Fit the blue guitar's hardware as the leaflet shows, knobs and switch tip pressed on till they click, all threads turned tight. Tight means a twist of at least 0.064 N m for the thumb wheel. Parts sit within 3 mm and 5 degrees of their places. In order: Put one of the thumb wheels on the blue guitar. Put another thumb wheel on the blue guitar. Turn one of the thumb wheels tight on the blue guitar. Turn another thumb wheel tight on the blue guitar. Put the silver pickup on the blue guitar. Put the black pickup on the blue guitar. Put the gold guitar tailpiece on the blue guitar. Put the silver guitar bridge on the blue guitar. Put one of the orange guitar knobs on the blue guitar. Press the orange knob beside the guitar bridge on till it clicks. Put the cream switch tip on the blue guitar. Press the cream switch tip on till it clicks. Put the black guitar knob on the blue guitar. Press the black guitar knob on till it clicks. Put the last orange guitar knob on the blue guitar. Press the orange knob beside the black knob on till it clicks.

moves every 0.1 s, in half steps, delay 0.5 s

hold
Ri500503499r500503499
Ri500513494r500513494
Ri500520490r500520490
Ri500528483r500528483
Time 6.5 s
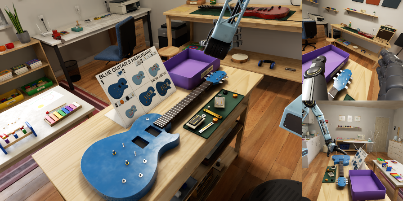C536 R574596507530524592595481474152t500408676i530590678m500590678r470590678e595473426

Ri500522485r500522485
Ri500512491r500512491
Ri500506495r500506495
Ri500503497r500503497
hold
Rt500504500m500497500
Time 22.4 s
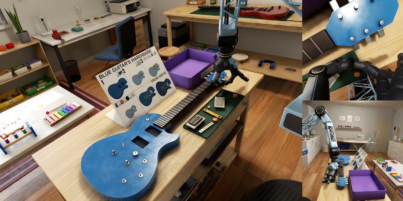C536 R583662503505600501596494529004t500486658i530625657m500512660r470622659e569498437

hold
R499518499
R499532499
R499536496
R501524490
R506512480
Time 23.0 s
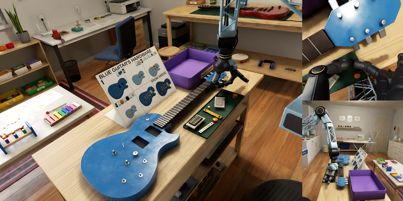C536 R583664503505600502596494529004t500486658i530625657m500512660r470622659e569499438

R507504476
R507500473
R508500472e503492492
R507502473t500499501e501492493
R508500475e504490493
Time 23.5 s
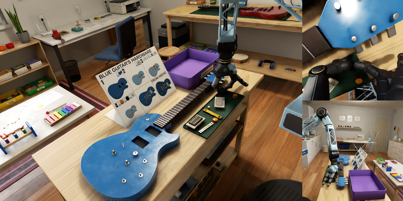C536 R583670501506600502596494529003t500486657i530625657m500512660r470622659e568502442

R506492480
R504482484t500499502
R503470494t500499501
R500466503
R499476504t500500499
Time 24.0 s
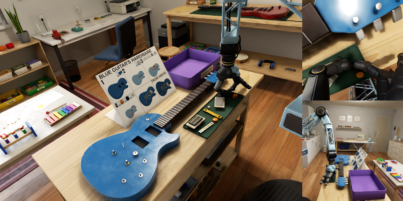C536 R585670495505600502596494529003t500486657i530625657m500512660r470622659e569499440

hold
hold
hold
R500476500
R497450500
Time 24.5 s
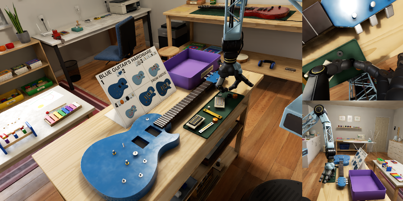C536 R586664492505600502596495529004t500485659i530625657m500512660r470622659e571495436

R490424499500502500500
R480422500t500498500m500502500
R459464501500504497500t500495500m500505500
R445516501500506497500m500505500
R455554503
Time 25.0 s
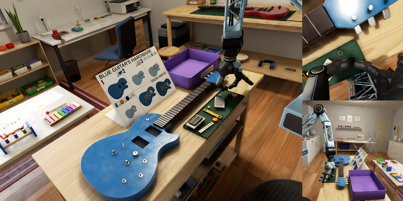C536 R586661493505600502596494529004t500485658i530625657m500512660r470622659e571494434

R479562501
R499550501
R500534500
R499518499
R500508500
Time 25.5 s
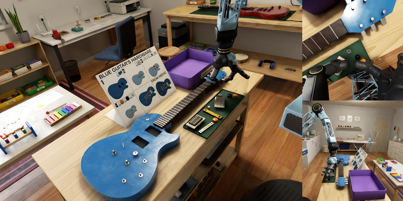C536 R577653493506600502596493525012t500481658i530625657m500517660r470622659e569490422

R500504500
hold
hold
hold
hold
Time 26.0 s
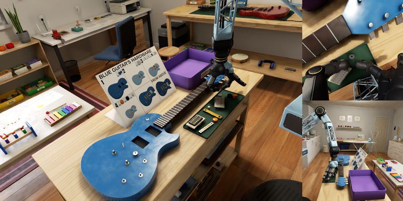C536 R576662493507600502597493525014t500480658i530625657m500518660r470622659e565497428

R500516500500498500500
R500532503500496500500e489522517
R500536503e489524520
R499528501500498500500
R501522499
R501520499
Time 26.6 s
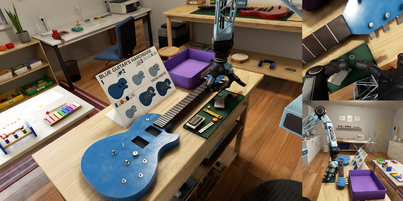C536 R575663493506600502596493525014t500480658i530625657m500518660r470622659e565497428

hold
R500502500
hold
Rt500503501m500498500r500503497
Rt500506501m500495500
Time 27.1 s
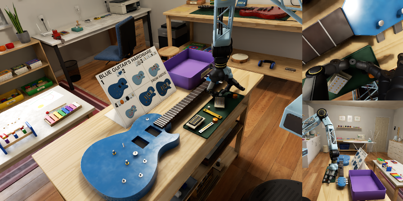C536 R575671493507600502596493528014t500480658i530625657m500518660r470622659e563502433

Rm500495500
Rt500500499m500498499r500503497
Rt500502498i500496503m500495497r500501499
Ri500493506m500494496r500497502
Rt500503498i500492506r500495504
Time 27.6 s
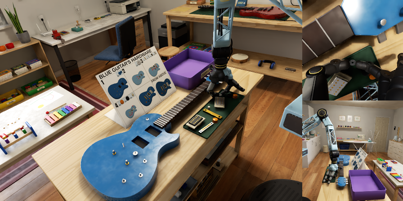C536 R575672493506600502596493528012t500481658i530625657m500517660r470622660e563503434

Ri500492506r500496503
Ri500492506r500498501
Ri500493505
Ri500493505r500502499
R500496500i500492505
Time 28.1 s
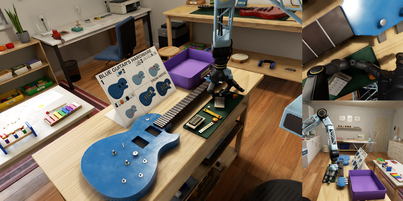C536 R575672493506600502596493528011t500482658i530620661m500516661r470617664e563503434

R500472500
R496442499
R480414486i500497502
R460404472
R435414452500496500500
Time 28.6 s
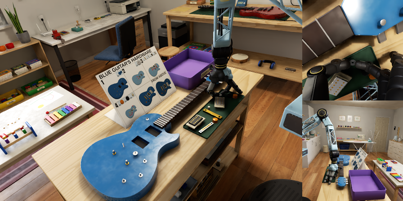C536 R575672493506600502596493528011t500482658i530609669m500516660r470609670e563503434

R414436436499494499500
R398464426499490499500e480492401
R391482422500484500500
R390496421500478500500
R390498421500474500500
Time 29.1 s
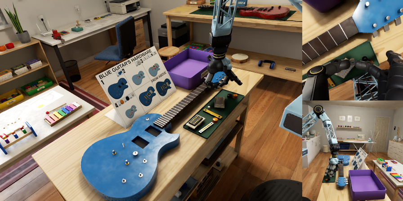C536 R570654489506600502596494528011t500482658i530603672m500516660r470611668e565493421

R390500421500470500500
R391500419500468500500
R392502421499468501500e483518443
R393502421499468501500e483520446
R391500422499468501500
